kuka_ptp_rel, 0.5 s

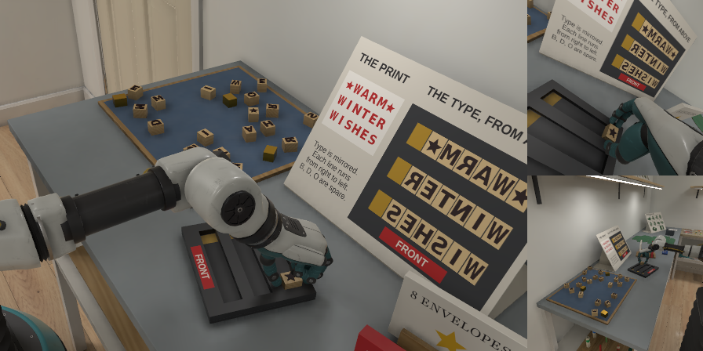R joints 11 56 81 46 -54 17, 479 -606 33, 4 1 -100, 93 -36 3, 31, tips 16 25 124, 24 71 125, 7 71 125, -10 43 56, -22 42 51. Torso joints 312. Base. Camera 66 -984 635, 54 59 -60, 77 -64 6

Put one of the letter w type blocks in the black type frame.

PTP_REL {A1 3.04, A2 1.93, A3 5.54, A4 4.95, A5 -6.97, A6 -5.04}
GRIP(33.1)
SET_thumb({thumb_x -0.1, thumb_y -1.3, thumb_z -0.2})
SET_middle({middle_x 0.0, middle_y 1.1, middle_z 0.0})
SET_ring({ring_x 0.4, ring_y -2.5, ring_z 4.4})
SET_little({little_x -0.7, little_y -0.2, little_z 2.4})
